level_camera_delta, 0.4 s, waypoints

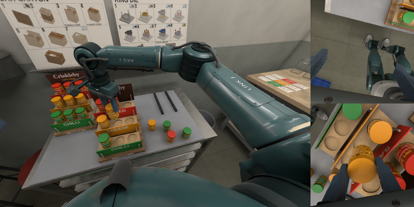R -188 311 311, -1 100 -1, -91 0 42, 43. L -353 158 97, 0 100 0, 96 0 26, 110. Base. Head -15 43. Camera 552, 0 68 73, 100 0 0

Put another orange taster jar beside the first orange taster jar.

R500530500500500500497 L500499500 B500500500 E498500
